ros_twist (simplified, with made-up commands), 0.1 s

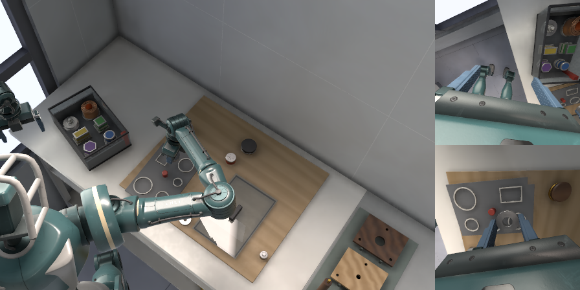R 288 -486 903, 10 10 -99, 70 -71 0, 45. L 463 -42 1028, 0 0 -100, 0 -100 0, 110. Base. Camera -528 -288 2386, 46 -21 -86, -36 -93 3

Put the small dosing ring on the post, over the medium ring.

right_twist: {linear: {x: 0.177, y: 0.169, z: 0.028}, angular: {x: 0.00, y: 0.00, z: 0.11}}
right_gripper: {position: 0.041}
left_twist: {linear: {x: 0.000, y: 0.000, z: 0.000}, angular: {x: 0.00, y: 0.00, z: 0.00}}
left_gripper: {position: 0.110}
cmd_vel: {linear: {x: 0.000, y: 0.000}, angular: {z: 0.00}}
